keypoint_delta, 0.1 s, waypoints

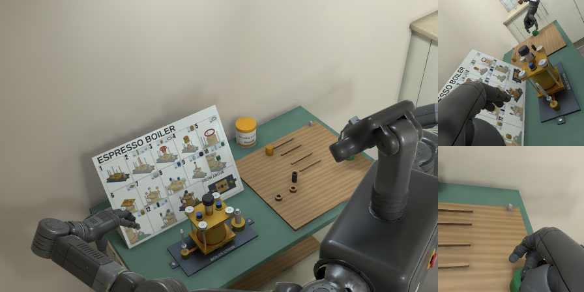R 350 1214 1329, -39 92 -5, -12 0 99, 34, tips 15 13 125, 15 81 126, 7 43 74, -10 40 66, -21 39 59. L -317 1072 857, 18 96 21, -61 28 -74, 96, tips 15 12 123, 21 -106 124, 4 -106 125, -13 -107 122, -28 -104 102. Base. Camera 1281, -4 66 75, 100 6 0

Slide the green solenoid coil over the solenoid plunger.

R533503524493498504495498496t500500500i500500500m500499499l500500500 L499500500502501500500501501 B500500500
